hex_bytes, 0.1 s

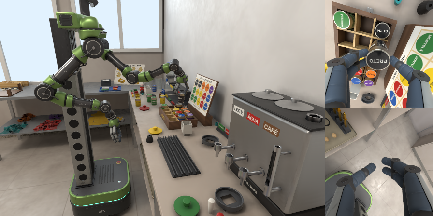R -292 618 1099, 27 78 -56, -32 -48 -82, 12, tips 0 -15 146, 12 14 147, -12 14 147. L 151 395 1435, -1 100 0, 93 0 38, 40, tips 0 28 144, 12 -29 146, -12 -29 146. Base. Camera 1358, 0 34 94, 100 0 0

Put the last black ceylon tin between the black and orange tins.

801803804800800800E7C8008008008008008008008008007EA7FE834800800800CCC800800800800800800800800800800800800
